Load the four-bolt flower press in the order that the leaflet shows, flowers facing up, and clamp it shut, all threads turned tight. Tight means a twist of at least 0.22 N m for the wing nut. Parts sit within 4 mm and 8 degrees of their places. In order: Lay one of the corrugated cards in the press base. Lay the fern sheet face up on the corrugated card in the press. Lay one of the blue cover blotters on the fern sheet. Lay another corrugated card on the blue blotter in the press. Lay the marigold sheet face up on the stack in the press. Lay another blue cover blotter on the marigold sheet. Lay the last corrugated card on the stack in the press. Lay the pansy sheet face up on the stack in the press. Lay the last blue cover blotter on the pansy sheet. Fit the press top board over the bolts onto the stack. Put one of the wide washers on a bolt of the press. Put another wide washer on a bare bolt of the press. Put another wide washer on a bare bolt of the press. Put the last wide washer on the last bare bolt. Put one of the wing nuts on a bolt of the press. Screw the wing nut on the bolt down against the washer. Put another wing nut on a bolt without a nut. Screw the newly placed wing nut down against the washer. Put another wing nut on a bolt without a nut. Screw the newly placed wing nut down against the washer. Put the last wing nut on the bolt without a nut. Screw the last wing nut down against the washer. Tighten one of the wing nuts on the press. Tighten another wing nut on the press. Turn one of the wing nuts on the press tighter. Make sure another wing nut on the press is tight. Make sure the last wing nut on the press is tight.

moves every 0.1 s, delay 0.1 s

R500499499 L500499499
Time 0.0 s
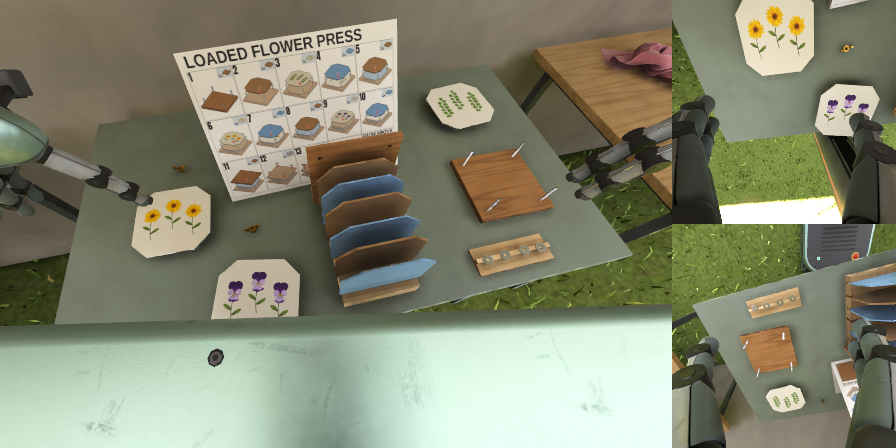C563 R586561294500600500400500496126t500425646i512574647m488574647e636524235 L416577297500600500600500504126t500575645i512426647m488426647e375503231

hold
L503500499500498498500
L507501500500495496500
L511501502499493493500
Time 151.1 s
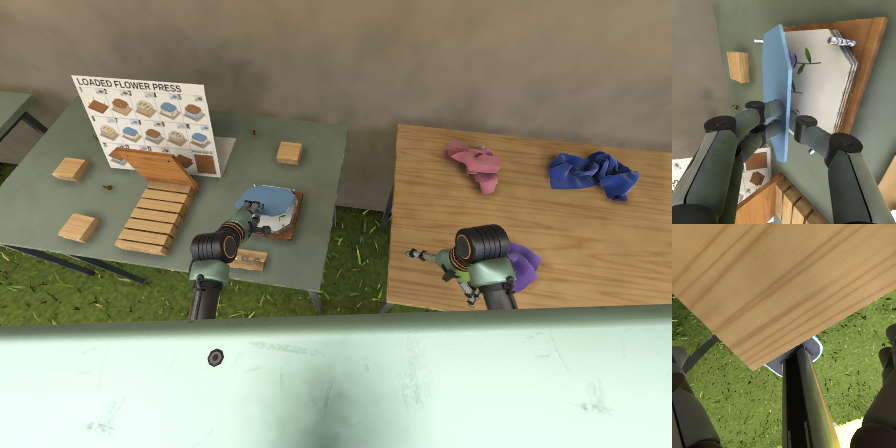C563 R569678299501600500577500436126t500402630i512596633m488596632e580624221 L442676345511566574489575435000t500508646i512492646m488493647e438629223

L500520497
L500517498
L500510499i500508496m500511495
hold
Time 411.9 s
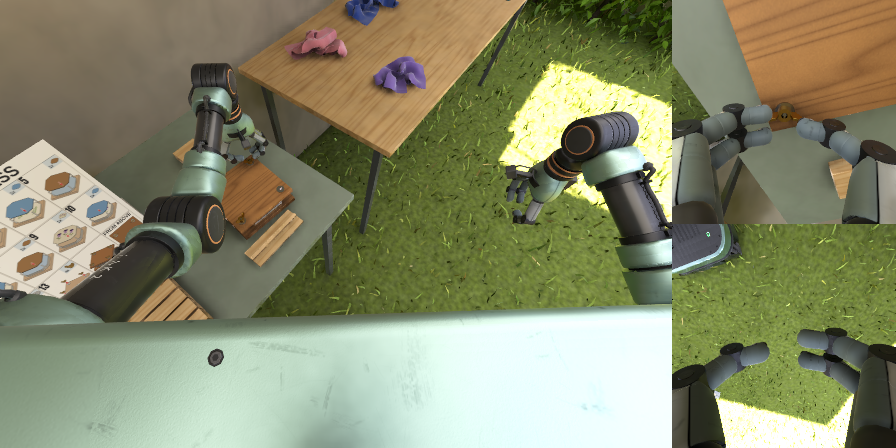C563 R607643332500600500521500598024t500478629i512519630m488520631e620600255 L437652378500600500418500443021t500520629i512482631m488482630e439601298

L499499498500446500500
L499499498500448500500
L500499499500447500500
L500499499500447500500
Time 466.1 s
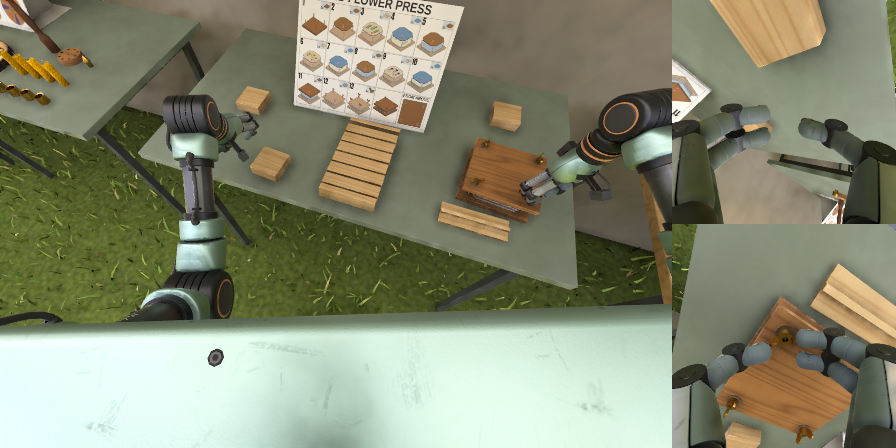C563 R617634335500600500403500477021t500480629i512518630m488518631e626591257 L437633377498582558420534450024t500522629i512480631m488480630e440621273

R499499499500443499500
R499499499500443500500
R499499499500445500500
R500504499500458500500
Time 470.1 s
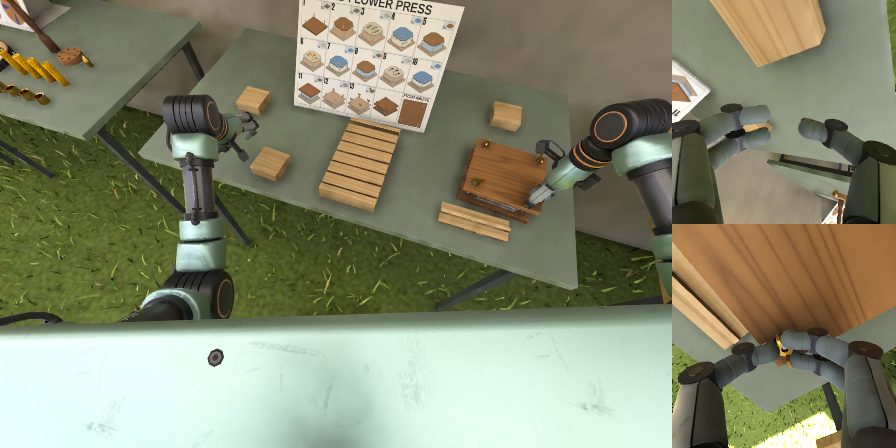C563 R617639335500600501581500559003t500488629i512505629m488511631e625593256 L437633377499582558420534450024t500522629i512480631m488480630e440621272

R500499498500556500500
R499499497500556500500
R499499497500556500500
R499499497500556500500
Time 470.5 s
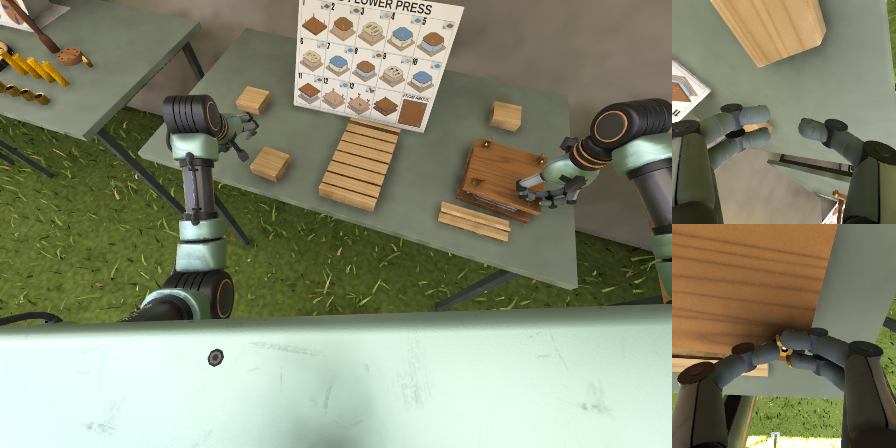C563 R617639335500600501595500468003t500488629i512505629m488511631e625593256 L437633377498582558420534450024t500522629i512480631m488480630e440621272

R499499498500556500500
R499499498500555500500
R498499498500540500500
R498499498499516500500
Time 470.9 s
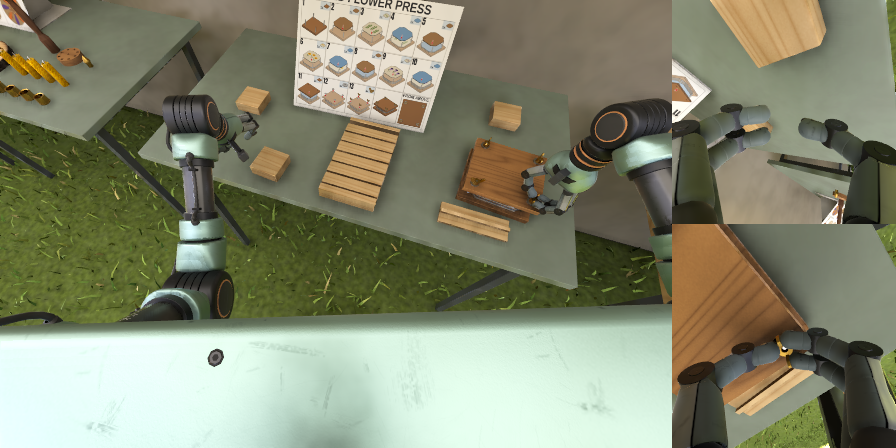C563 R617639335500600501548501412003t500488629i512505629m488511631e625593256 L437633377498582558420534450024t500522629i512480631m488480630e440621272

R498499498499504500500
hold
hold
R498498498500492500500t500507496m500492496
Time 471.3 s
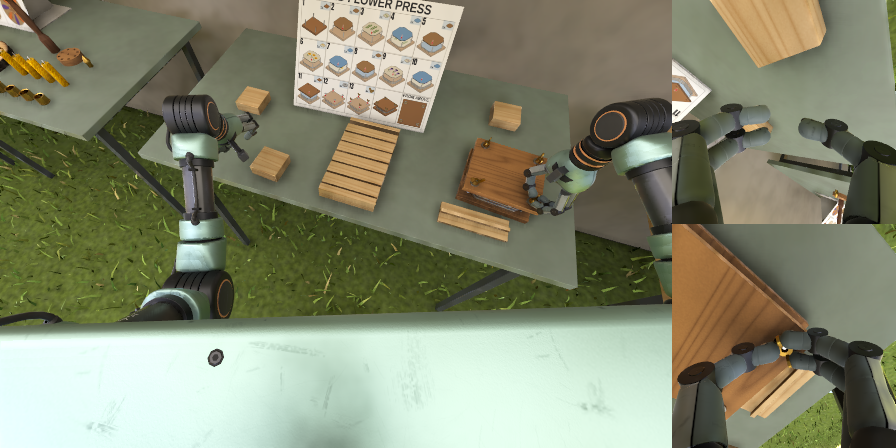C563 R617639335500600500534500406003t500488629i512505629m488511631e625593256 L437633377498582558420534450024t500522629i512480631m488480630e440621273

R498496498500484500500t500503498i500498498m500496498
R499490498500481500500t500499500i500500499m500501500
R500485498500479500500t500498500i500502500m500503500
R500487499500467499500t500497499i500503500m500504500
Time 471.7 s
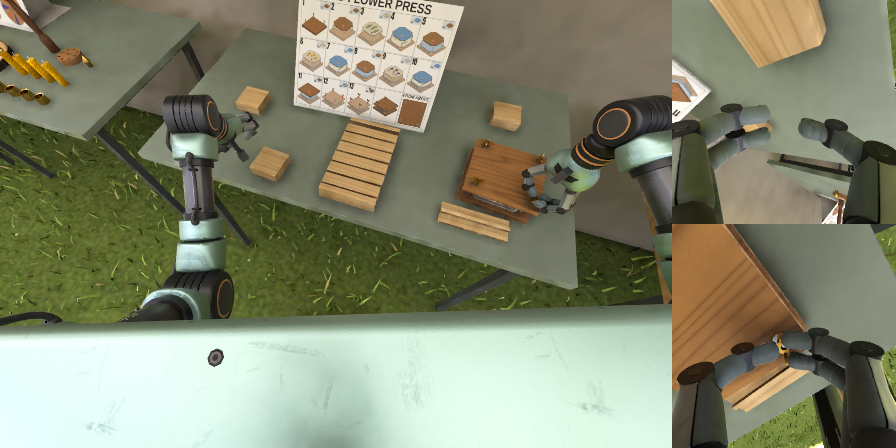C563 R617636334500600500554500416004t500487629i512506629m488511631e625592256 L437633377498582558420534450024t500522629i512480631m488480630e440621272

R500494499500454499500t500493500i500510501m500507500
R499498499500449500500i500511501m500506500
R499499499500447500500
R499499499500448500500
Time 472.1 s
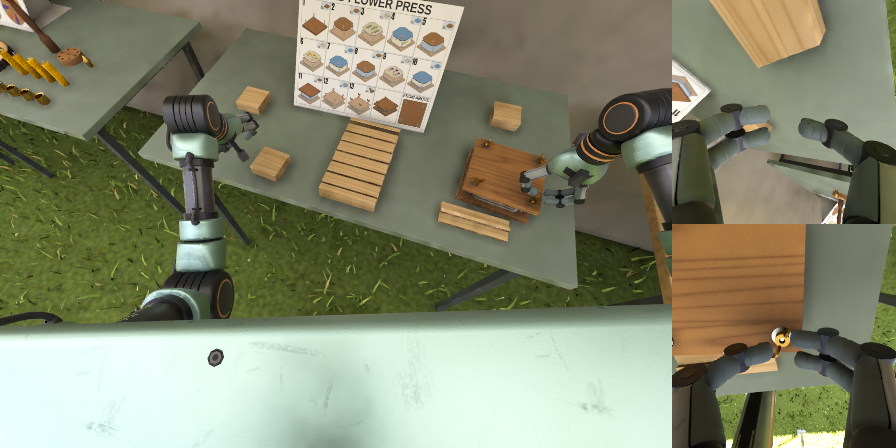C563 R617634334500600500595500468018t500481629i512515630m488517631e626591257 L437633377498582558420534450024t500522629i512480631m488480630e440621273

R499499498500447500500
R499499498500447500500
R500499499500448500500
R500499499500448500500t500501500
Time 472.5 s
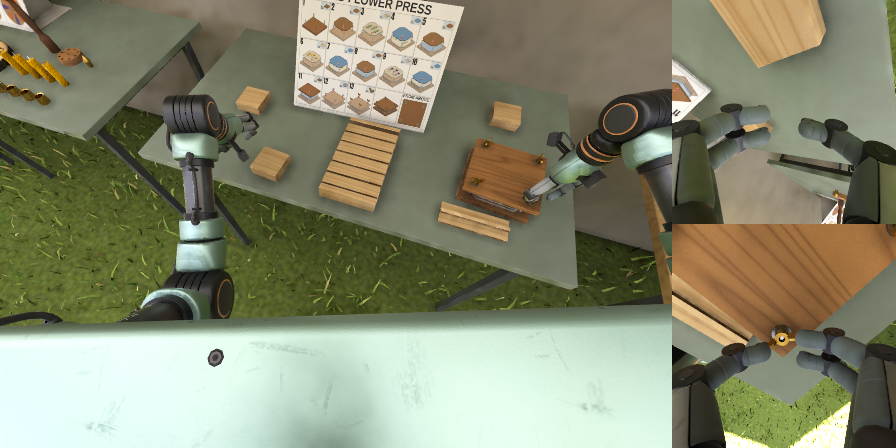C563 R617634334500600500589500545021t500480629i512518630m488519631e626591256 L437633377498582558420534450024t500522629i512480631m488480630e440621273

R499498499500447500500
R499498499500447500500
R499498499500447500500
R499499499500448500500
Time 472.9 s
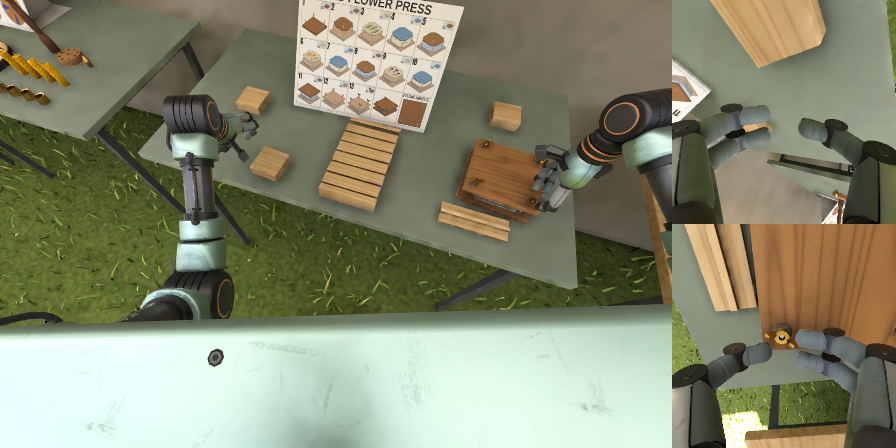C563 R617634334500600500530500595020t500481629i512518630m488519631e626591256 L437633377498582558420534450024t500522629i512480631m488480630e440621273

R499499499500447500500
R499499498500446499500
R499498498500446499500
R500498499500448500500
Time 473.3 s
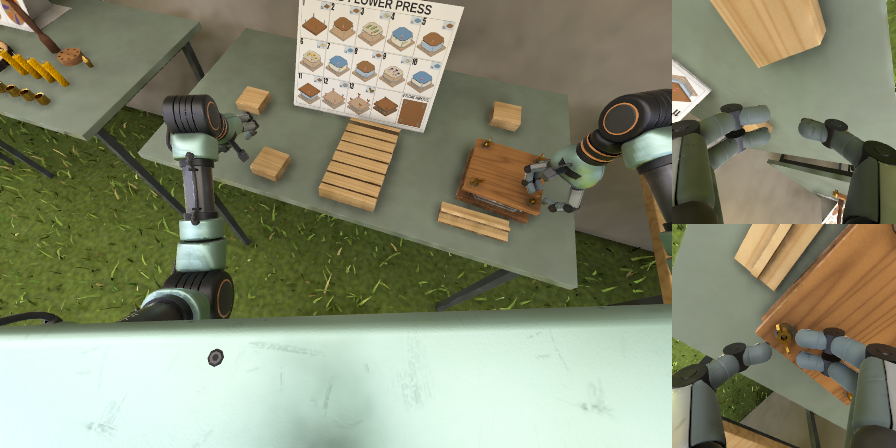C563 R617634334500600500462500592020t500481629i512518630m488519631e626591256 L437633377498582558420534450024t500522629i512480631m488480630e440621273

R500500499500451500500
R499507499500467500500
R499513499500484500500
R499510499
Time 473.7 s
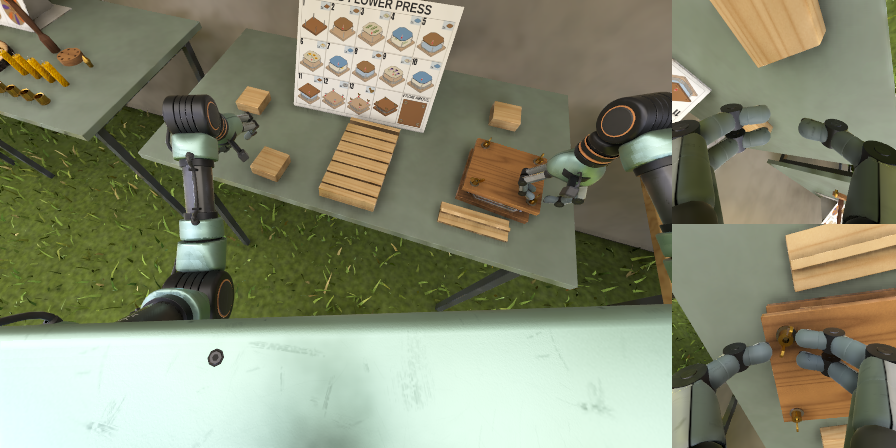C563 R617637334500600500412500547020t500481629i512518630m488519631e626591256 L437633377498582558420534450024t500522629i512480631m488480630e440621273

hold
hold
hold
Rt500505500i500495500m500495499
R499499498500501500500
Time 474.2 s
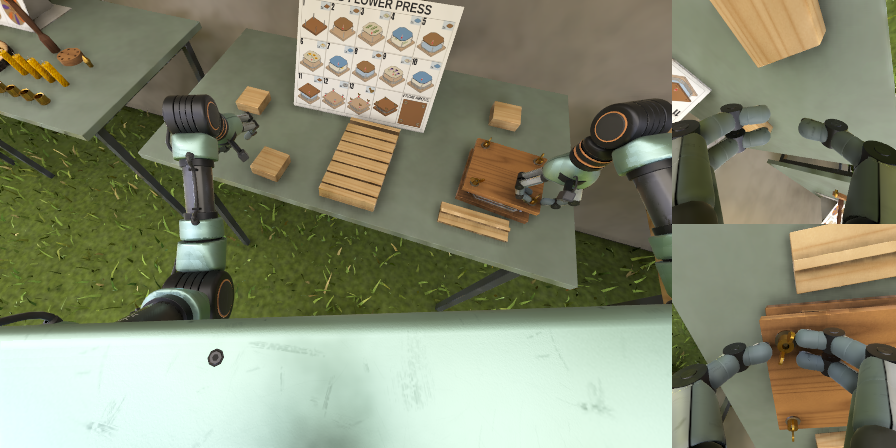C563 R617639335500600500411500545020t500481629i512518630m488519631e625593256 L437633377498582558420534450024t500522629i512480631m488480630e440621273

Rm500495499
R500498499500501500500t500503500i500501500m500495500
R500498499500502500500t500503500i500501500m500495500
Rt500503500
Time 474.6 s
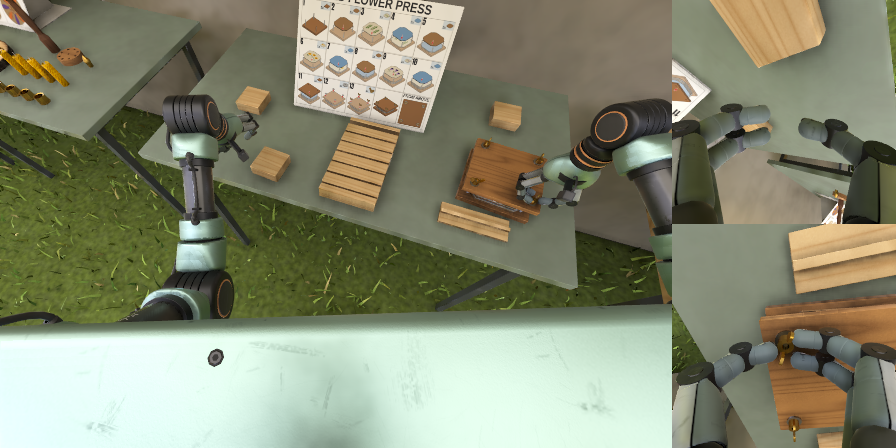C563 R617639334500600500411500546011t500486629i512515631m488512630e625593256 L437633377498582558420534450024t500522629i512480631m488480630e440621273

R499499499500501500500t500503500m500495500
R499499499500505499500t500504500m500495500
R499499499500525499500t500499500m500495500
R499499499501545500500t500500499i500498499m500500499
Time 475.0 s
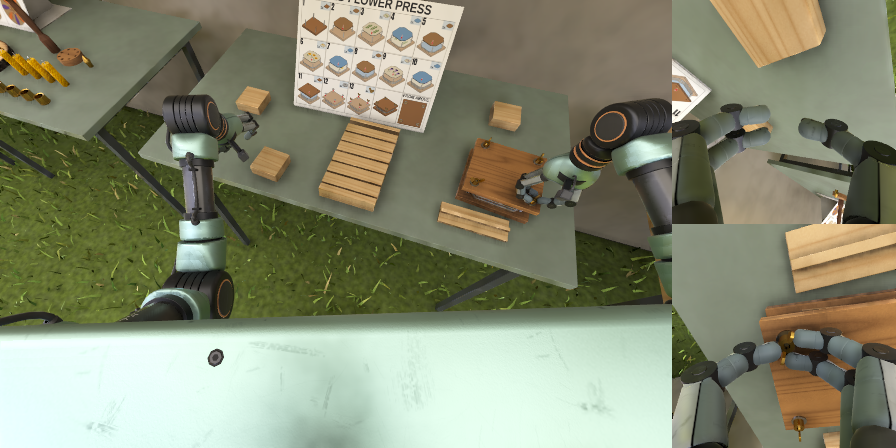C563 R617639334500600500416500554005t500489630i512516631m488507631e625593256 L437633377498582558420534450024t500522629i512480631m488480630e440621273

R499499499501555500500t500502498i500497499m500499498
R499499498500556500500t500505498i500496499m500498498
R498499499500557501500t500505498i500497499
R498499500501558500500t500505497i500497499m500496498
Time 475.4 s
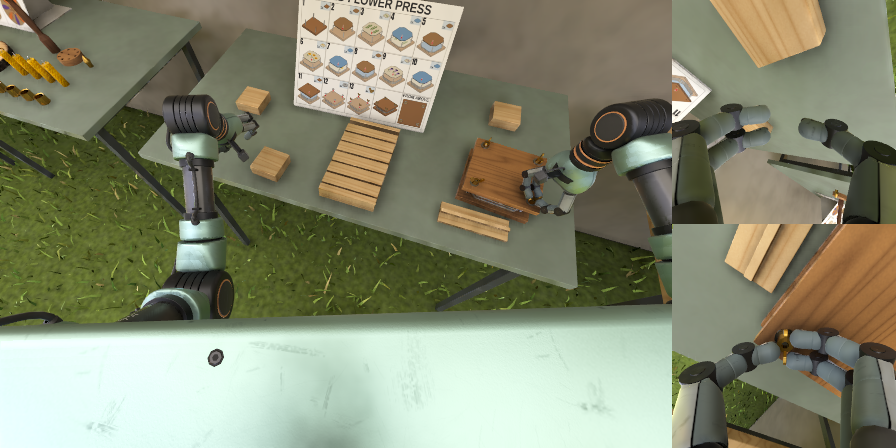C563 R617639334500600500481500598005t500488629i512513630m488508630e625593256 L437633377498582558420534450024t500522629i512480631m488480630e440621273

R499499500501558500500t500506497
R499499500500557500500m500496498
R499499501500557500500t500507496i500497498m500496498
R500499501501557500500i500496498m500495498
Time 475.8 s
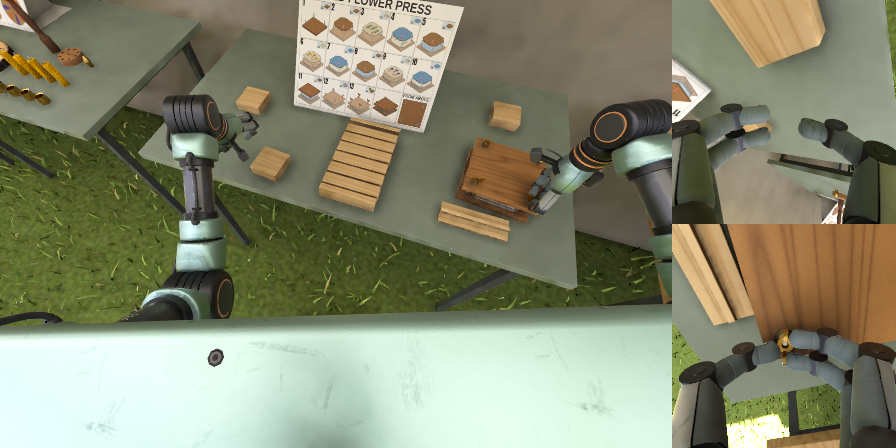C563 R617639334500600500562500578005t500488630i512513630m488507630e625593256 L437633378498582558420534450024t500522629i512480631m488480630e440621273

R500499500501557500500t500508495i500495497m500494497
R500499499500558500500
R500499499500557500500t500509495i500494497
R501499499500558499500m500494497
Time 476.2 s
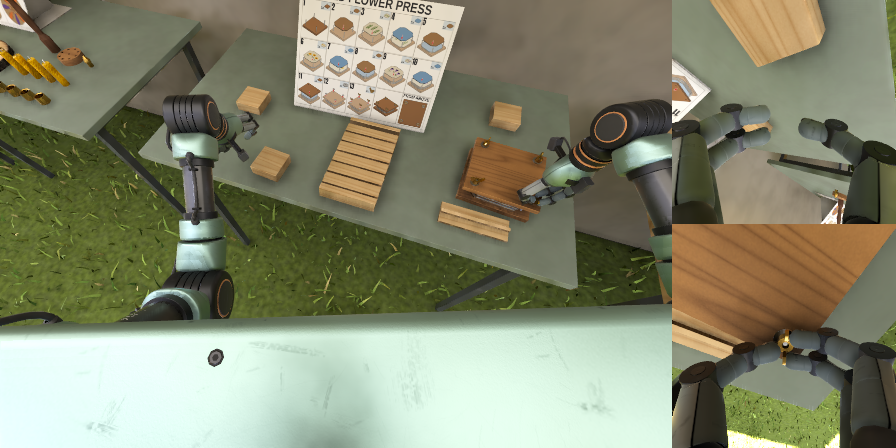C563 R617639334499600500600501504005t500488629i512513630m488507630e625593256 L437633378498582558420534450024t500522629i512480631m488480630e441621273

R501499499500557499500
R501499499500558500500
R501499498500557500500
R502499498500554500500
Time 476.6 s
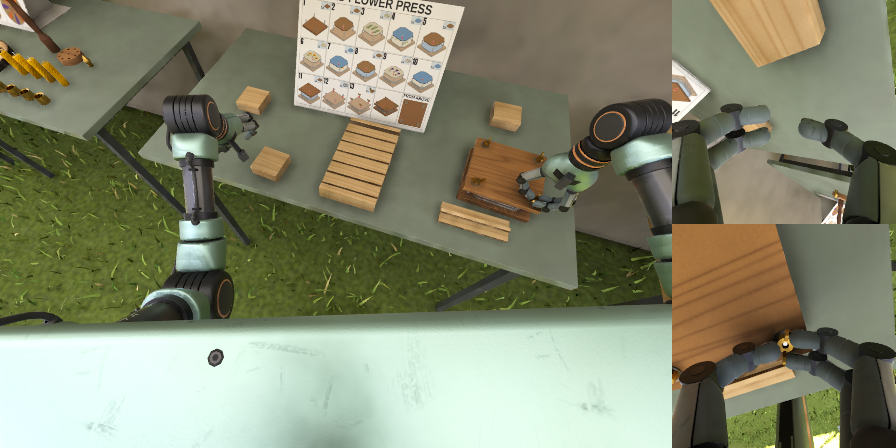C563 R617639335500600500577500436005t500488630i512513630m488507630e625593256 L437633377499582558420534450024t500522629i512480631m488480630e441621272

R501499497500534500500
hold
hold
hold
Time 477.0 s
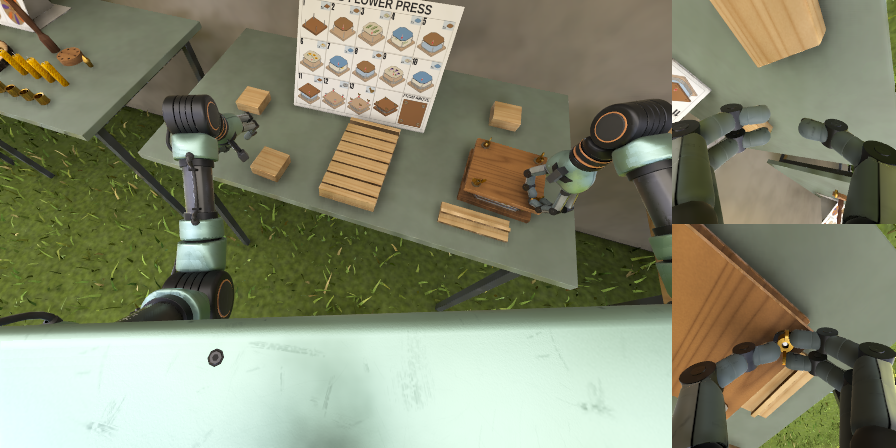C563 R617639335500600501535501406005t500488630i512513630m488507630e625593256 L437633377498582558420534450024t500522629i512480631m488480630e440621272

hold
R500498497t500505497i500497498m500497498
R501496497t500499500i500499500m500499500
R502490498500492499500t500498500i500502500m500502500
R503485499500482499500t500497500i500504500m500503500
R501489500500466500500t500496500i500505500m500506500
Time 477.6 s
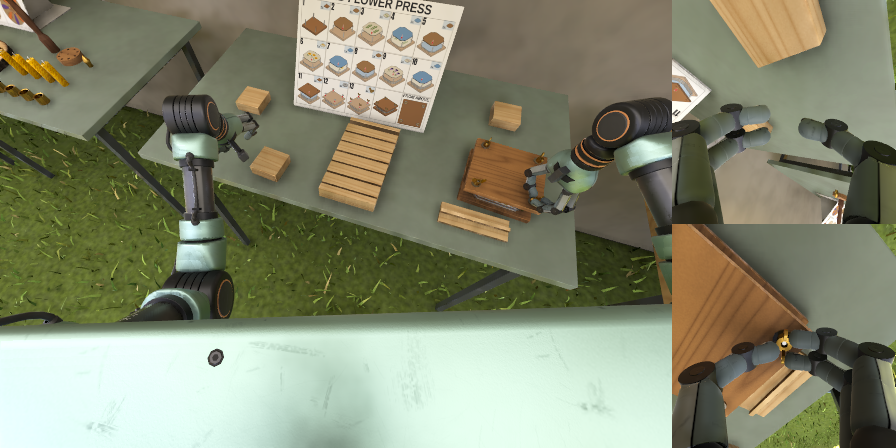C563 R617637334500600501539501408006t500487630i512512630m488507631e626592256 L437633377498582558420534450024t500522629i512480631m488480630e440621272

R500495500499452500500t500494500i500506500m500510500
R499498499499445500500i500503500
R499499499500444500500
R499499498500443500500
